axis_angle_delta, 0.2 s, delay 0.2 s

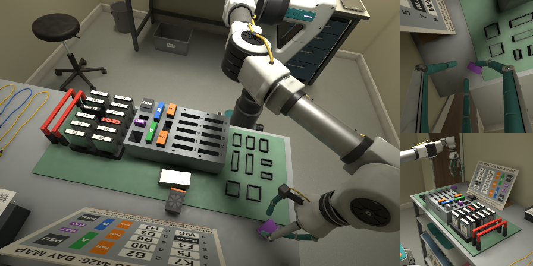R 734 -17 960, 1 -16 -99, -65 75 -13, 53, tips 0 -33 200, 28 16 200, -29 16 200. Base. Camera 870 -250 1538, -56 -1 -83, -16 98 10

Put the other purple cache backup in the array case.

position: 0.8 1.0 -7.8; rotation: -0.16 -0.12 0.98 3.2; gripper: 5.4; thumb: 0.0 0.0 0.0; index: 0.0 0.0 0.0; middle: 0.0 0.0 0.0
base: 0.0 0.0 0.0
